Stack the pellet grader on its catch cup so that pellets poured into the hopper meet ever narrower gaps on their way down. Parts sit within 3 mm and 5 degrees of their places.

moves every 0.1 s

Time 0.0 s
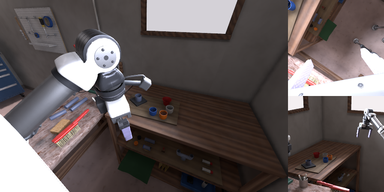C535 R487566317506599516542512410110e425561262

hold
B504503500
B515509500
B528518500
B539525500
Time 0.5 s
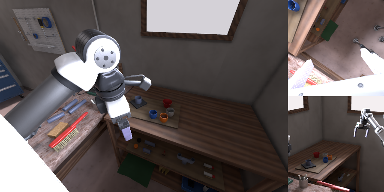C534 R487566317506599516542512410110e425561259

B545529500
B544528500
B538524500
B526517500
B512508500
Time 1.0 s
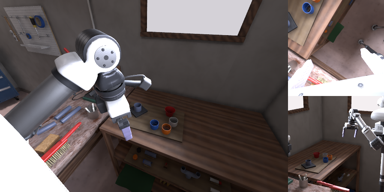C535 R487566317506599515542511410110e425561260

hold
hold
hold
hold
hold
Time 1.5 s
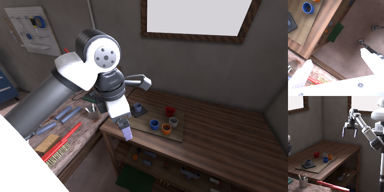C535 R487566317506599516542512410110e425561261

hold
R507505509501497499474e502494502
R516510520501493497500e503487503
R524515529502489496500e506475501
R528519536503486495500e509471505
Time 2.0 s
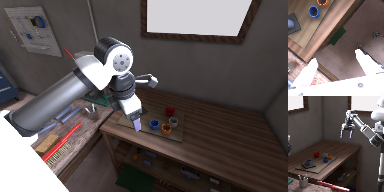C535 R494571326508598518553511416084e427555262

R530521539503485495500e511477517
R532521541503485494500e511490530
R532521541503485494500e511501538
R532521541503484494500e513502539
R533521541504484494500
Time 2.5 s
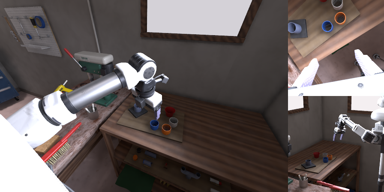C535 R511583348512596525575508435084e433549278

R532521541504484495500
R532521541504485495500
R532521541504485494500
R531520540503485494500
R529519537503486495500
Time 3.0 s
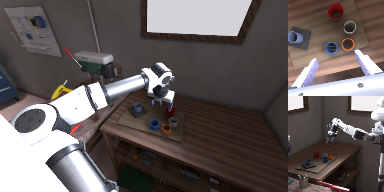C535 R528594369512594533591503458084e445548297

R524516530503488496500
R517511522503492497500
R509505512502496498500
hold
R500500500
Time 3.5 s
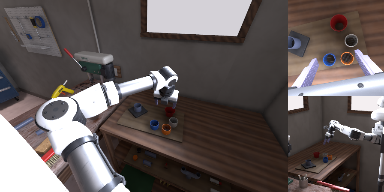C535 R534598377512592537595500468084e451549306

hold
hold
hold
R500508498500507500500
R501516495500514500500
R501519494500517500500
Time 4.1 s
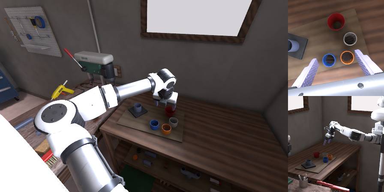C535 R534601376516592536591500458084e449553305

R501519494500518500500
R501519494499518500500
R501519494499518500500
R500519493500518500500
R500519493500518500500
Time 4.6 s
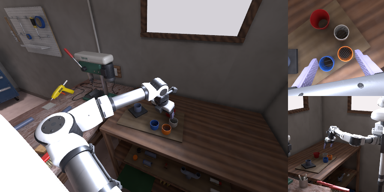C535 R534612373527592528572500430084e445563304

R501519493500518499500
R500519494500518499500
R500519493500517500500
R500519493500517500500
R500518493500517500500
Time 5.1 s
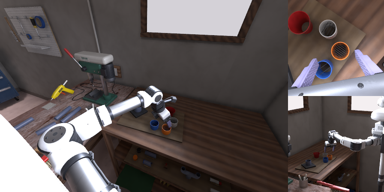C535 R535622369535592518545500411084e443573303

R500516494500516500500
R500510496500510500500
R500504499
hold
hold
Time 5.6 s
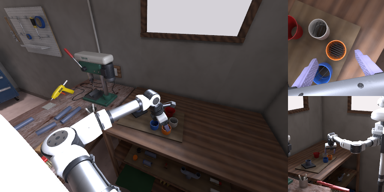C535 R535626367537592513531500405084e443577302

R504509501
R508519503
R512527504
R512530504
R511525503
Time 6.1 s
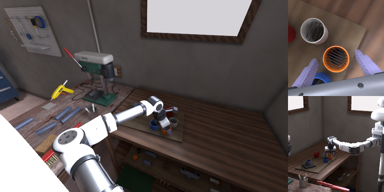C535 R540638369537592512531500405084e445582306

R507517502
R503509501500500501500
hold
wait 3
R500500500500500500465
hold
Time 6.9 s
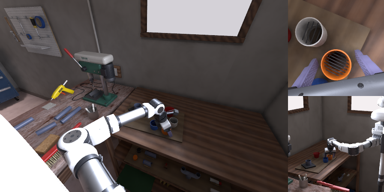C535 R541642369537592512531500405084e447583307

hold
hold
hold
hold
hold
hold
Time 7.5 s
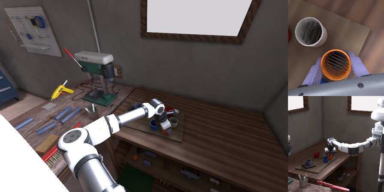C535 R541642369537592512531500405055e447583307

R500498500
R500488500500500500490
R500476500
R499466501500497500500
R499461502500493500500
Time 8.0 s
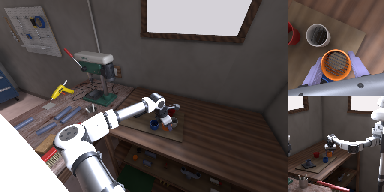C535 R541630370536592514534500406055e447579307

R495463505500488500500e497482497
R491469509500484499500
R486477515500482500500
R482483519500482500500
R479489521500482500500
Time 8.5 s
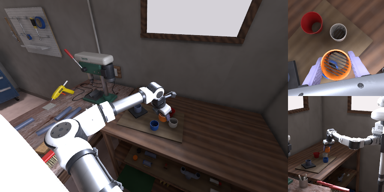C535 R534618377531592524561500421055e446571306

R476495523500482500500
R475499524500482500500
R475501523500482500500
R476501523501482500500
R476501523501482500500
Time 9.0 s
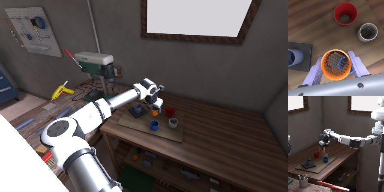C535 R521617389522592533584500445055e445568305

R476501523500482501500
R475501523500482501500
R475501523500482500500
R475501522501483500500
R475501522501483500500
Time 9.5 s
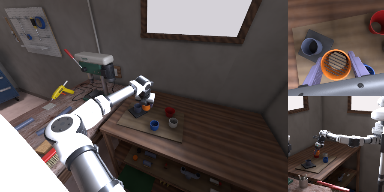C535 R507618402510592538597500476054e447566307

R475501522500482500500
R475501522500482500500
R476501522500482501500
R478501520500484501500
R482501516500487500500
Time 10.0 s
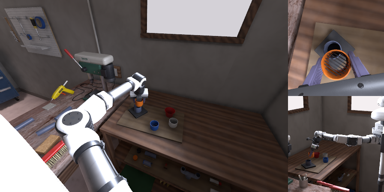C535 R495619413497592538600500507054e452565311

R490500509501492500500
R496500503
hold
hold
hold
R499506504
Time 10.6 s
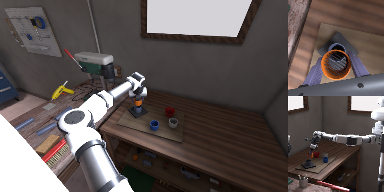C535 R493619415495592539599500512054e453565312

R499511509
R499514511
R498514510
R499512507
R500509504
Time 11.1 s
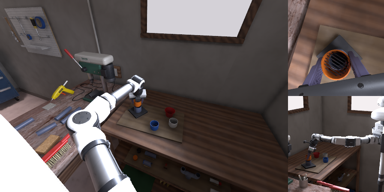C535 R492626419495592539599500512054e455569315

R500508501
R499509500
R499509500
R500508500
R500504500
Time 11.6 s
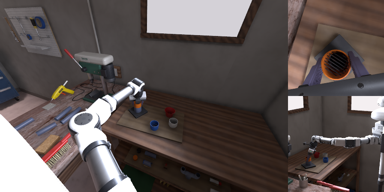C535 R492630420495592539599500512054e455571315

R500503500
hold
hold
R500503500499500500530
hold
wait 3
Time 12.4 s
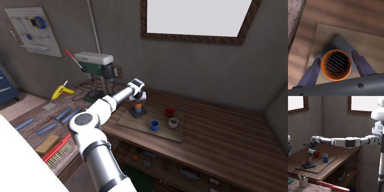C535 R492631420496592539599500512077e455571315

hold
hold
hold
R500494497
R501482492
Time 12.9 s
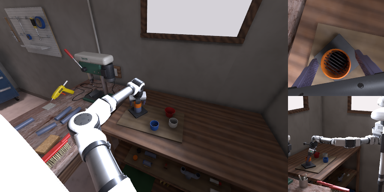C535 R492629419496592539599500512084e455571315

R506470485500502500500
R515464478500504500500
R526469474500506500500
R538480472500508500500
R546491472500509500500
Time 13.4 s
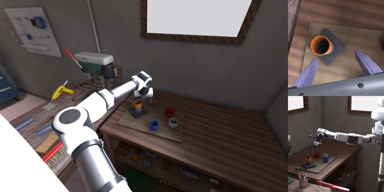C535 R505614406499592540600500502084e451562310

R550499472500509500500
R551502473500509500500
R550503474500509500500
R549506473500509500500
R548511473500508500500
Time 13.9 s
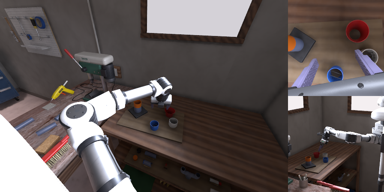C535 R532616391505591540599501485084e455560313

R546516473500508500500
R543521474500509499500
R536521477500508499500
R526518482500505500500
R516512489500503500500
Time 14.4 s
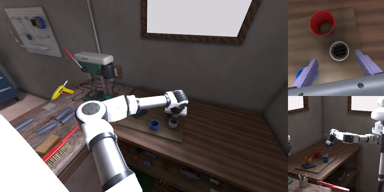C535 R551626379510591539596501473084e462563319

R507505495
hold
hold
hold
R501510505
R502520509
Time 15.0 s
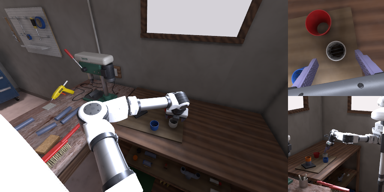C534 R552628379511591539596500473084e463564320

R503528511
R503530512
R503526510
R502518508
R501509504
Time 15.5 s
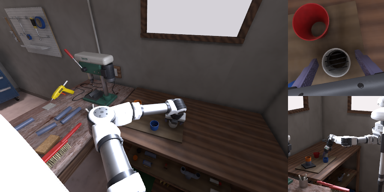C535 R553641385511591539596500473084e466572323

hold
hold
hold
R500500500500500500465
hold
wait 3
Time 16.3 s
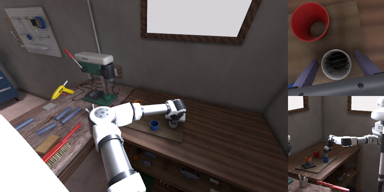C535 R553642385511591539596500472074e467572323

hold
hold
hold
R500498500
R500488500
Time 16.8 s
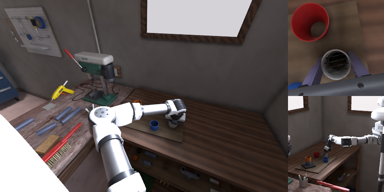C535 R553641385511591539596500472055e466572323

R498475501500500500490
R489464505500497500500
R478460510499494500500
R467465516499492500500
R459473520500492500500
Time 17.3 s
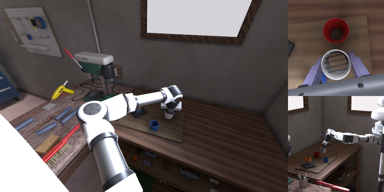C535 R542624390508592539598500481055e462564320

R455479522500492500500
R453481523500491500500
R453482523500491500500
R453483523500491500500
R452485523500491501500
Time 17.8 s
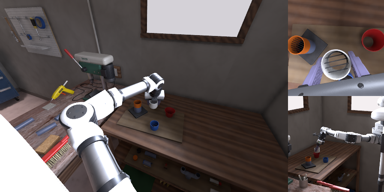C535 R517614403501592540600500497055e455560313

R452487523501492501500
R453491522501492500500
R455494521500492500500
R464497517500494500500
R474499512500495500500
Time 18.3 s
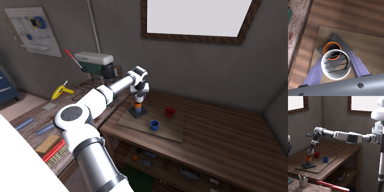C535 R495610413496592540599499510055e453560311

R486500507
hold
hold
hold
hold
hold
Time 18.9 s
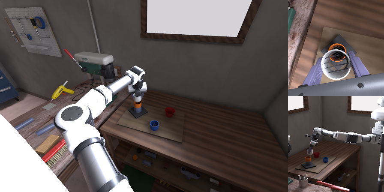C535 R492610415495592540599500512055e453560311

R500506504
R499512508
R499515511
R499514510
R499511507
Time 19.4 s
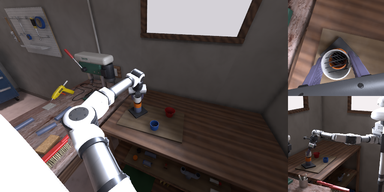C535 R492616419495592540599500512055e455563314

R500510504
R500509502
R500509500
R500508500
R499507500
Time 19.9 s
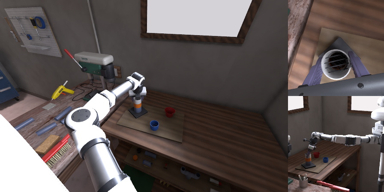C535 R492621420495592540599500512055e455566315

R500504500
hold
hold
R500502500500500500529
hold
hold
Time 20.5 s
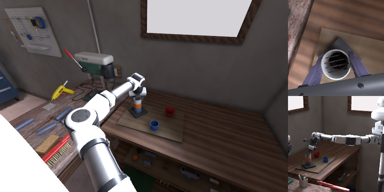C534 R492621420495591541599500512055e455566315

hold
hold
hold
hold
hold
R500494497
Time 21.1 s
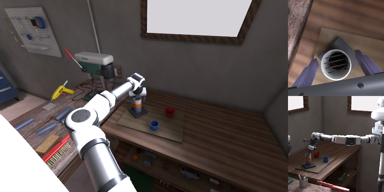C535 R492622420495591540599500512084e455566314

R501484492
R504474484500501500500
R509468475500502500500
R516473467499503500500
R523486461499504500500
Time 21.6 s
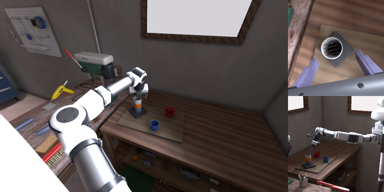C535 R496609409496591541600500509084e451558308

R528501458499505500500e487496485
R530510457499505500500e488501487
R530516458499505500500
R530519460500505500500
R529523462499505499500
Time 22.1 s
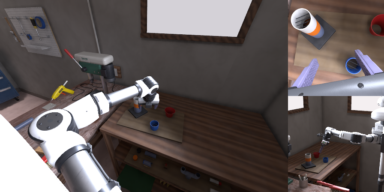C535 R511614387499591541600501500084e445557302

R525527465499504500500
R519527471499504500500
R514523480
R508516488500502499500
R503508495
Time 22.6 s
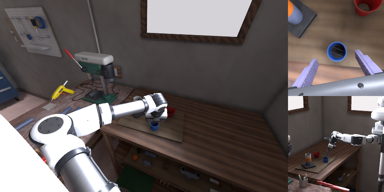C535 R521626373502592540600500494084e443562301

R500502499
hold
hold
R500509504
R500520508
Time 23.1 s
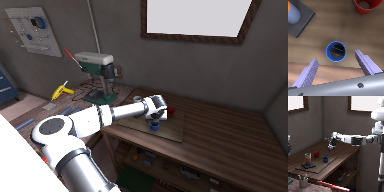C534 R521629374503592540600500494084e443563302

R501528512
R501531513
R500526510
R500518507
R500508504500500501500
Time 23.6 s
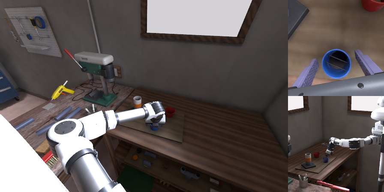C535 R521642380503592540600500494084e446570306

R500503501
R500500500500500500500
hold
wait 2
R500500500500500500465
hold
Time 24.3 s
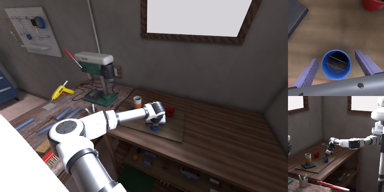C535 R521642380502592540600500494084e446571306

hold
hold
hold
hold
R499494501
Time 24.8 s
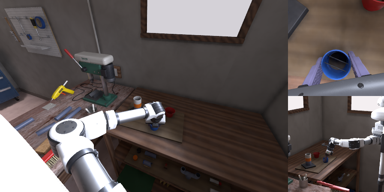C535 R521642380502592539600500494055e446571306

R498483502
R494471507500498500490
R487463515500497500500
R482460522500496500500
R479461526500496500500
